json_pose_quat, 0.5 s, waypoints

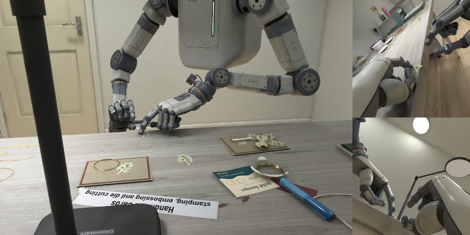R 361 -56 14, 51 86 -9, 4 8 100, 7, tips 15 30 124, 16 62 126, 6 43 75, -10 41 66, -21 39 60. L 347 47 -13, 30 -15 -94, -86 38 -34, 0, tips 33 -78 95, 29 -107 122, 6 -41 64, -10 -38 59, -22 -37 55. Camera 904 551 296, -73 -60 -32, -63 78 -2
{"right": {"position": [0.361, -0.056, 0.014], "rotation": [0.180, 0.193, 0.712, 0.651], "gripper": 0.007, "thumb": [0.015, 0.030, 0.124], "index": [0.016, 0.062, 0.126], "middle": [0.006, 0.043, 0.075], "ring": [-0.010, 0.041, 0.066], "little": [-0.021, 0.039, 0.060]}, "left": {"position": [0.347, 0.047, -0.013], "rotation": [0.087, -0.537, 0.826, -0.149], "gripper": 0.000, "thumb": [0.033, -0.078, 0.095], "index": [0.029, -0.107, 0.122], "middle": [0.006, -0.041, 0.064], "ring": [-0.010, -0.038, 0.059], "little": [-0.022, -0.037, 0.055]}}

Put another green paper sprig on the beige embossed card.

{"right": {"position": [0.360, -0.056, 0.002], "rotation": [0.188, 0.185, 0.684, 0.680], "gripper": 0.008, "index": [0.015, 0.063, 0.126], "ring": [-0.010, 0.040, 0.066]}, "left": {"position": [0.338, 0.025, -0.017], "rotation": [0.085, -0.562, 0.811, -0.138], "index": [0.029, -0.101, 0.124], "little": [-0.022, -0.038, 0.055]}}
